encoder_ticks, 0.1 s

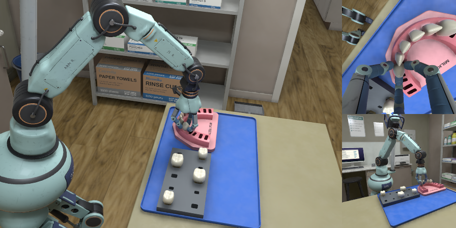R joints -8 27 97 1 46 10, 486 83 63, -1 4 -100, 100 -5 -1, 23, tips 0 -21 145, 17 10 146, -16 9 145. Torso joints 228. Base. Camera 246 -971 905, 13 80 -59, 99 -13 5
1953,2356,3157,2061,2572,2164,23,0,-21,145,17,10,146,-16,9,145,228,0,0,2048

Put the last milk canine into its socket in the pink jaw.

1953,2349,3156,2060,2579,2166,40,0,-31,145,27,16,146,-26,15,145,228,0,0,2048
